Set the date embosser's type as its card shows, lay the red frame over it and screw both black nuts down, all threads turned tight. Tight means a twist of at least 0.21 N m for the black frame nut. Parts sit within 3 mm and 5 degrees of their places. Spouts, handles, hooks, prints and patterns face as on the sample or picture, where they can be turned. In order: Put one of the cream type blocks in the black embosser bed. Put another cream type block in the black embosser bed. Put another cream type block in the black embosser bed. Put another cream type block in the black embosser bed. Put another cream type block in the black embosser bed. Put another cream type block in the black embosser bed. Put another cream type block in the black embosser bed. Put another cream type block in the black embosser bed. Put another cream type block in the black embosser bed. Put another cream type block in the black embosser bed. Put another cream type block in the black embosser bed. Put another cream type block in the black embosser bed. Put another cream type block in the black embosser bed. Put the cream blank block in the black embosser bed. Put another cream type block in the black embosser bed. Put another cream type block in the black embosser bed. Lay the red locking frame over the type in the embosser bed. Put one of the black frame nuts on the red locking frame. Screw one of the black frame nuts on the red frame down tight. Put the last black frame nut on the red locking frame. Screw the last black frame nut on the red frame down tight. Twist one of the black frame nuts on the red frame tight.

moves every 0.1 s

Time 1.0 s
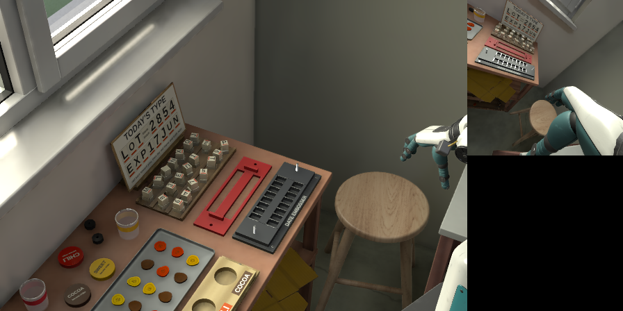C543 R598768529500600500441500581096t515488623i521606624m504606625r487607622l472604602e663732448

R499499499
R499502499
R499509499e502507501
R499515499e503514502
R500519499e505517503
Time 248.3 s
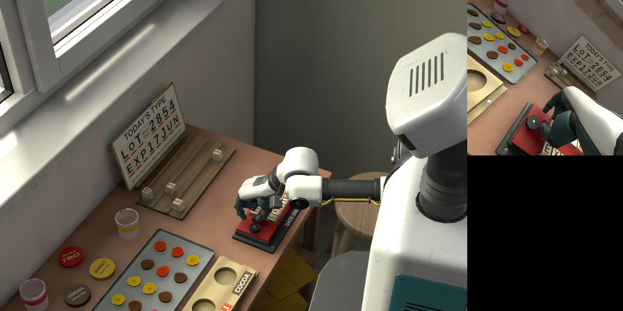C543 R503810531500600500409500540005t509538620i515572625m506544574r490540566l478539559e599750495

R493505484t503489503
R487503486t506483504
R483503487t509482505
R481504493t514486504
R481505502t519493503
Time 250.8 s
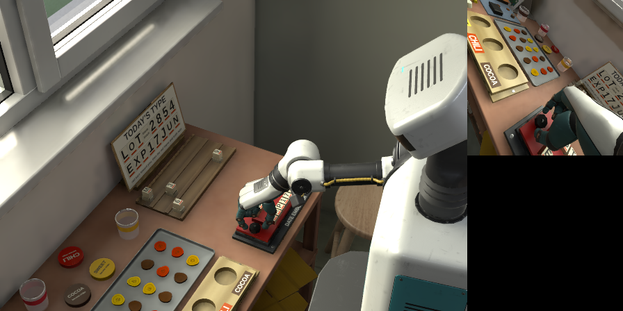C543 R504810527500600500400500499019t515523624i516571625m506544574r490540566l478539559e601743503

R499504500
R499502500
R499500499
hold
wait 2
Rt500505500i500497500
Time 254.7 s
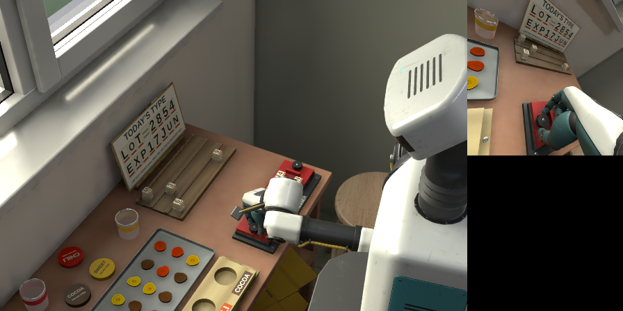C543 R503812527500600500458500591015t509527623i516568625m506545563r490543556l478542551e587766471

R500498499500460500500t502495500m500499503r500499502l500499501
R500498499500458500500t503496500i499500500m500499506r500500503l501497503
R499499499500458500500t504498501i499500501r500499504l501498505
R499499499499460500500m500500506r500499503
R499498499499469500500m500500505r500499502l501499503
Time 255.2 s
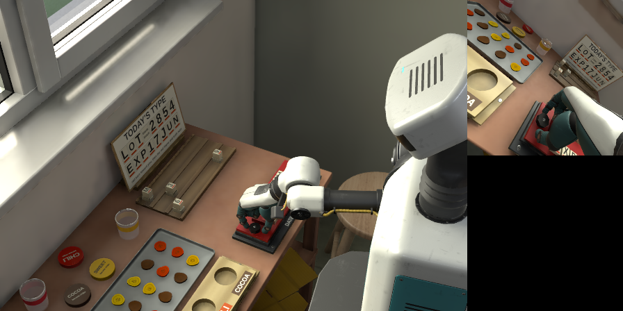C543 R504812527501600500407500536018t513523624i515569626m506544570r490542561l479539555e600753490

R500498500500479501500t502500500i500501500m500499503r500500502l500500502
R499498499500489501500m500500502r500500502l500500502
Rm500500502r500500502l500500502
Rr500500502
R500499499r500500502l501500502
hold
Rr500499501
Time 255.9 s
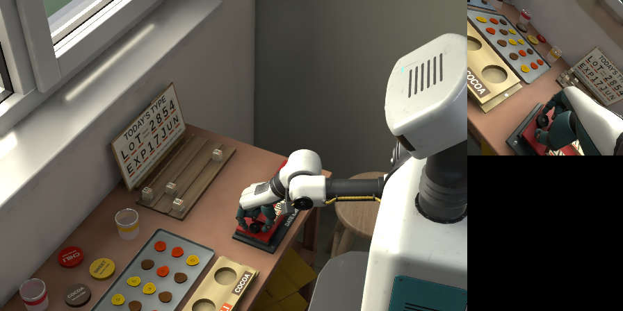C543 R504811527500600500403500523019t515523624i516571626m506543574r490542565l479539559e602749496

Rt500505500i499495500r500498502
hold
Ri500495500
Rt500504500i500496500
Rt500504500i500499500
Rt501506499i501491498r500500499
Rt502522492i504475491m500500498r500500497l500501498
Rt504536483i507462481m500500497l500500497
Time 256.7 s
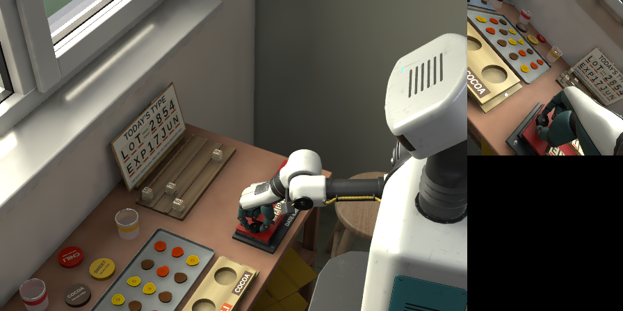C543 R504811527500600500403500523010t515530624i515565626m506543573r490540565l479539559e602749496

Rt505539480i509459478m500500497r500500497l501500497
R500499499500502500500t505540480i509459477m500500497r500500497l501501497
R500498499500504500500t505539480m500500497r500500497l501501497
R499498499500507499500m500500497r500500497
R499499499500510499500m500500497r500500497l500500498
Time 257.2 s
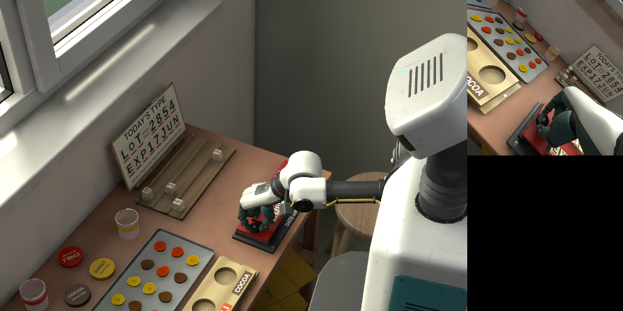C543 R504812527500600500404500528008t515531624i515565625m507543568r490540561l479540554e601750494

R499498499500512500500
R500498500500513500500m500500497r500501498l500500498
R500499500500513500500
R500498500501512500500
R500498500501510500500t510539480i508459478m500501498r500501499l500501499
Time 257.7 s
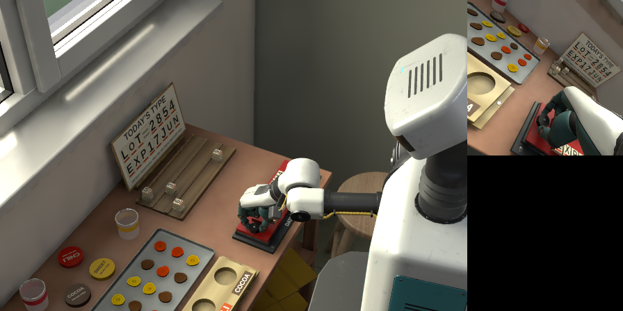C543 R503812527500600500412500547008t510531623i516564625m507544565r490541558l479540552e600754488

R500498501500508499500
R500498501500506499500
R500498501501505499500t513539480m500501499r499501499l500501499
R500498500501504500500
R500498501500503500500
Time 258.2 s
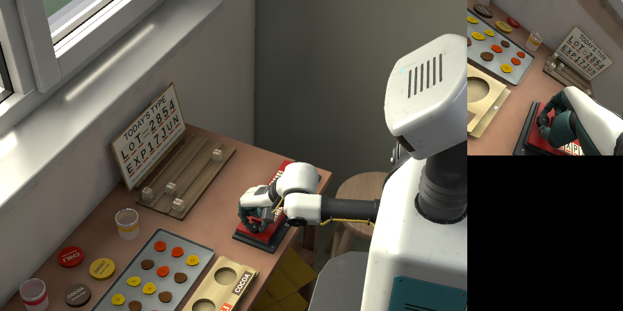C543 R503812527500600500417500556008t509531623i517564625m507545563r490542556l478542551e599757485

Rt515539480i507460478r500501499
hold
hold
R500498500501503499500t516540479
R500498500501507499500
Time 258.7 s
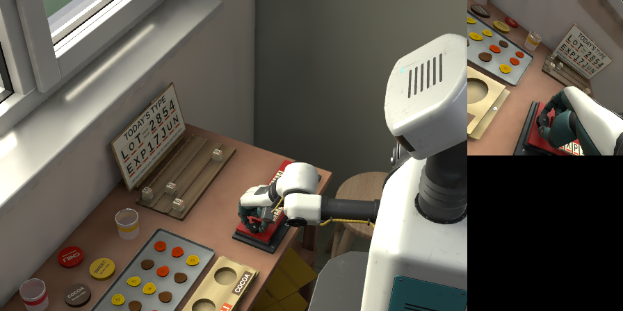C543 R503812527500600500419500558009t509531623i517564625m507545562r490543556l478542550e598757485

R500498500501510500500
R501498501500513500500
R501498500500514499500t517540479i507460479
R500498500500513499500
R500498500500512499500
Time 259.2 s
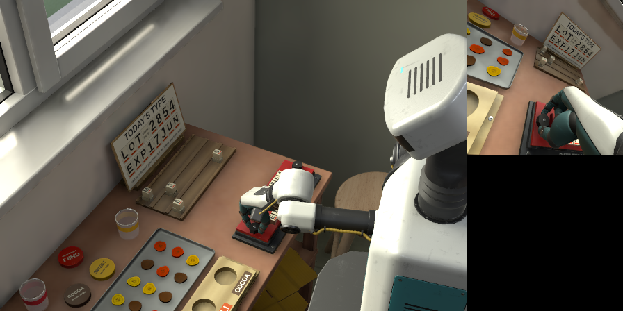C543 R503812527500600500432500573009t510531624i517564625m507545562r490543556l478542550e595761479

R500498500501511500500t518540479
R500498500501510500500
R501498500500508500500
hold
hold
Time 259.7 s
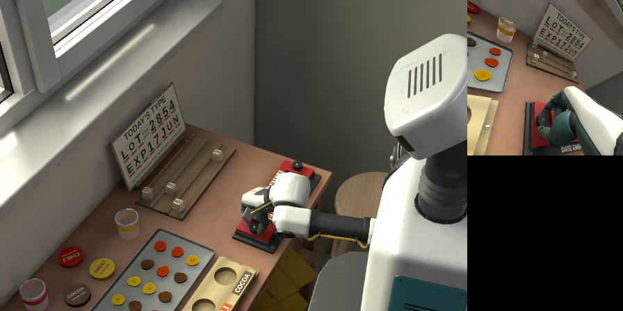C543 R503812527499600500442500581009t511531624i517564625m507545562r490543556l478542550e593763476

R500498500500503499500t518541478i508461479
R500498499500504499500
R500499499500505500500
R500499499500506500500i509462480
R500498499500507500500
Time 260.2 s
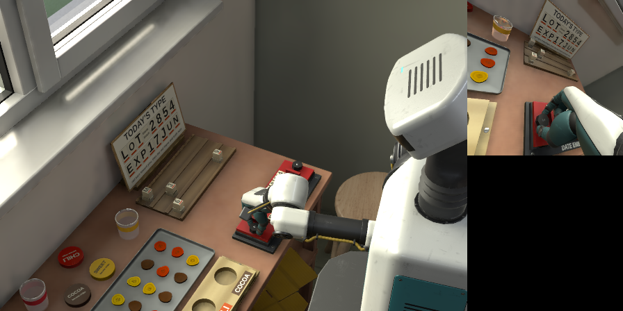C543 R503812527500600500446500584009t514530624i515564625m507545562r490543556l478542550e591764474

R500498499500507500500
R500498499500507500500
R500498499501506499500
R500498499500505499500
R500498499500504500500
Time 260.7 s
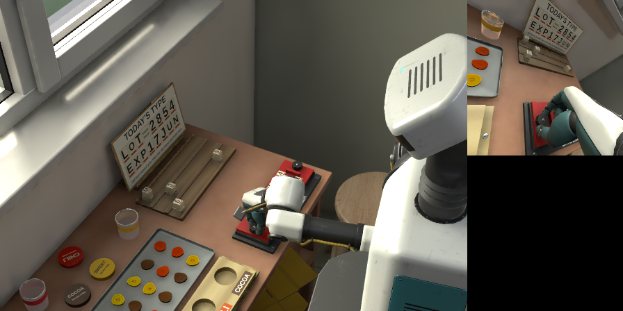C543 R503812527500600500454500589009t514530624i515564625m507545562r490543556l478542550e588765472

hold
hold
R500499499500502500500
hold
R500498499t510523492i504479493
Rt501500500i500499500
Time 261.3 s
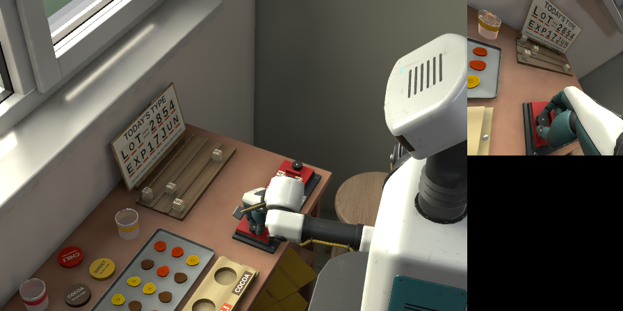C543 R503811527500600500456500590010t514530624i516565626m507545562r490543556l478542550e588765472

R500497499t500498500i499502500
R499497499t500496500i498504500
R499495499t501490499i499508499m500499503r500499502l500499501
R500492499i500509500m500499506r500497503l500499503
R500487501500499500500t501495500i500503500r500498506l501498506
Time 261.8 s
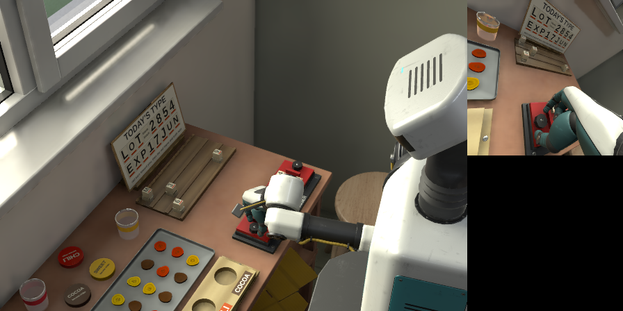C543 R504809527500600500457500590025t514520624i515575625m507544567r490540558l478541552e588765472

R500482503500497500500t501500501m500500506r500499504
R502483510500492501500m500500506r500500503
R505489519499485502500m499499505r500500502l500500502
R508495530497480501500m499500502r500500502
R509498538496476501500m500500501r500500502l500500502
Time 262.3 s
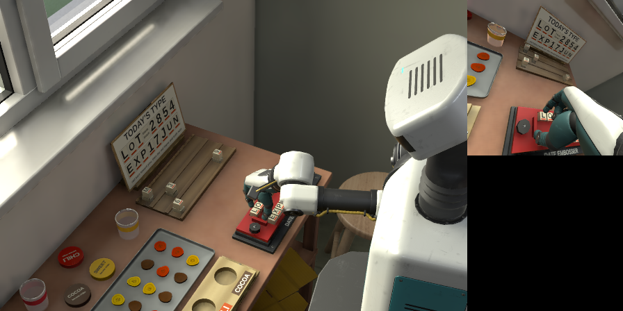C543 R506804537499600497437502578022t515521625i515573625m506544573r490540563l478539557e597755489

R511498543495475500500m500500501r500500502
R515498547495476498500i500499500r500500502l500500502
R518497550497478498500r500500502
R521498549498480498500
R524498546500483498500l501500500
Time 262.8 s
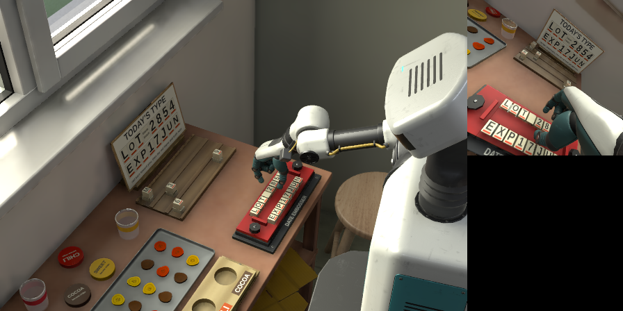C543 R515804561504600491412508547022t515521625i515573625m506543574r490540566l478539560e601727516

R528498541502485500500
R531499538503486501500
R532501533504487503500
R531503528504489504500
R525504520504492503500
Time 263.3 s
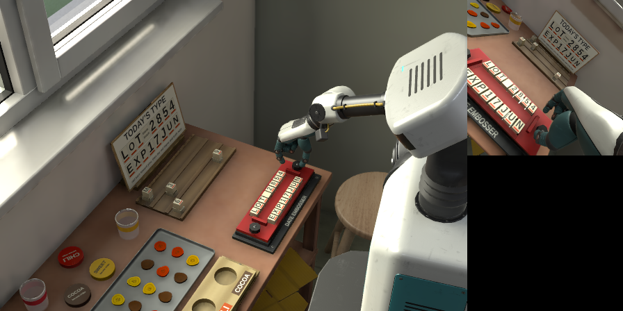C543 R531806580502600498404502527022t515521625i515573625m506543574r490540566l479539559e598716522

R515504511503495502500
R506503503501497501500
hold
R500499498
hold
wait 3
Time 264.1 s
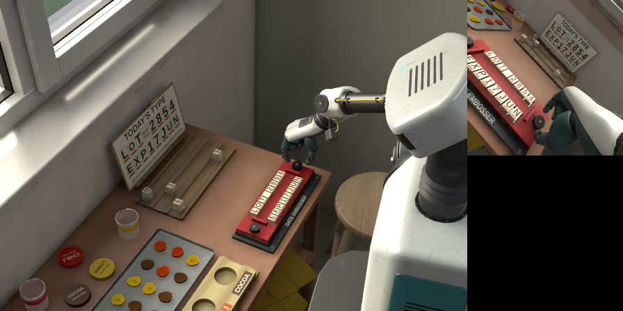C543 R533807582500600500403500524022t515521625i515573625m506543574r490540566l479539559e597717522

R500497497
hold
hold
hold
R500500499t500502500i500499500
R500503500t501507499i501494499m500500499r500500499
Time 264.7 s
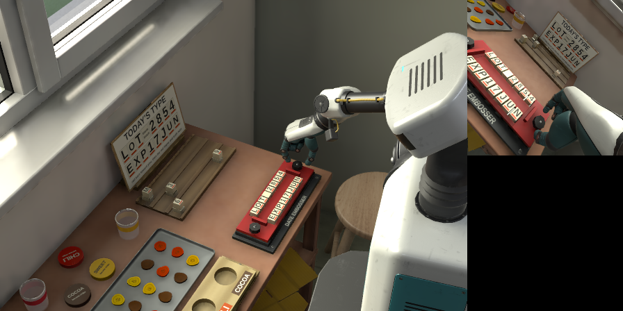C543 R533807582500600500403500524022t515521625i515573625m506543574r490540566l479539559e597717522

R500506500t500501500i500499500m500501500r500501500
R500507499t501506499i501494499m500500499r500500499l500500499
R500506498t500498500i500501500m500500501r500500501l500499500
R499504498
Rl500500501
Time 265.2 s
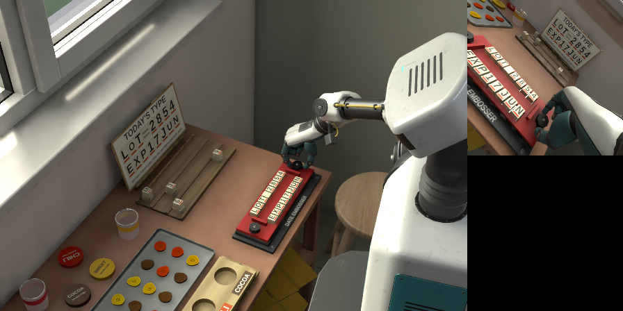C543 R533811582500600500403500524017t515524624i516570625m506543574r490540566l479539559e595723520

hold
hold
Rt500505500i500497500r500500499
hold
Ri500497500
Rt500504500i500497500
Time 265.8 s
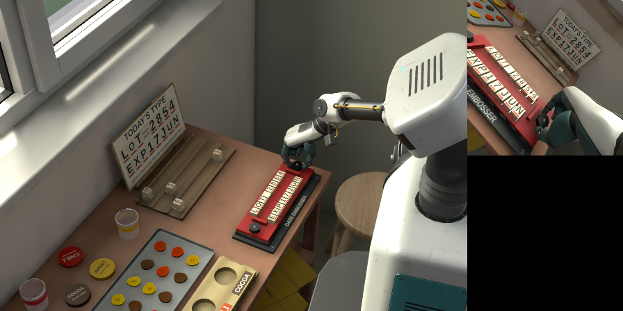C543 R533811582500600500403500524013t515527624i516568625m506543574r490540566l479539560e595723520

Rt500504500i500497500
Rt500499500i500496500
R500498499t500507498i500493498l500500499
Rt502524492i503478492m500500497r500500498l500500497
Rt504538483i506466483r500500497l501500497
Rt505540480i507463481m500500497r500500497
Rt504540480i507463480m500500497r500500497l501501497
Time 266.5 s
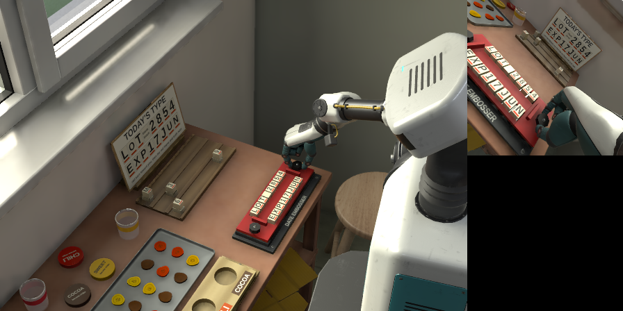C543 R533812582500600500403500524008t516531624i515565625m506543571r490540563l479539557e595723520

R500497498500502500500m500500497r500500497
R500497498500504500500i507462480m500500497r500500497l500500498
R500498499501507500500m500500497r500500497l500500498
R500498499501510500500
R500497499500512500500t505539480m500500497r500501497l500501498
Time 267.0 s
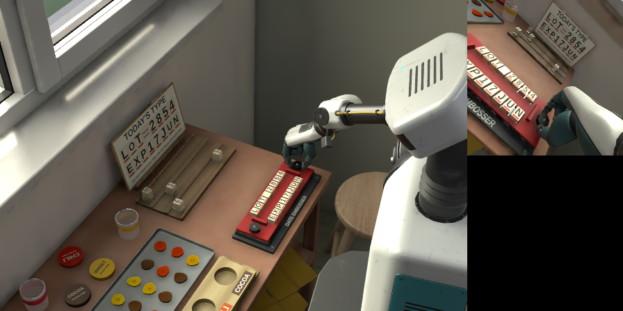C543 R533811582500600500406500535008t514531624i516565625m506544567r490540559l479540553e597722520

R500498499500513500500
R500498499500513500500t507539480m500500497l500501498
R500497499501511500500t508539480m500501498r499501499
R500498500501510500500
R500498500500508500500
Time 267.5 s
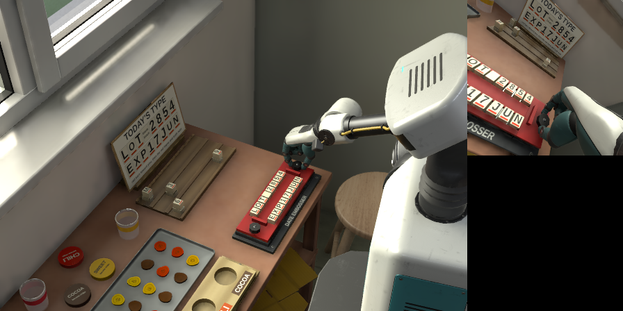C543 R533812582499600500415500552008t510531623i517564625m506544563r490541556l478541551e601722518

R500497500500506500500t512539480r500502499l500501500
R500497500501505499500
R500497500501504499500
R501497500500503500500
R501497500500502500500t514540480
